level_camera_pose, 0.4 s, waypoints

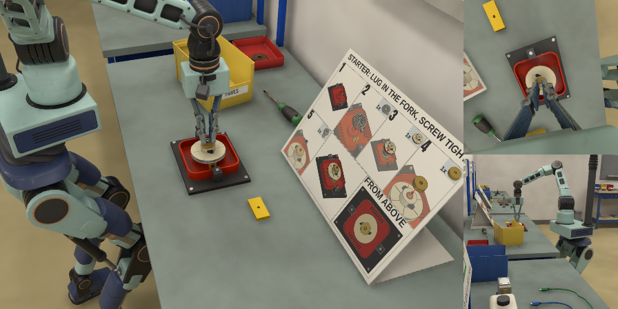R -56 642 863, 0 100 1, -97 0 -25, 9. Base. Camera 729, 0 63 78, 100 0 0
R486660466500600501403500475009 B500500500

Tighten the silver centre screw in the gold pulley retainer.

R486660466500600500425500566007
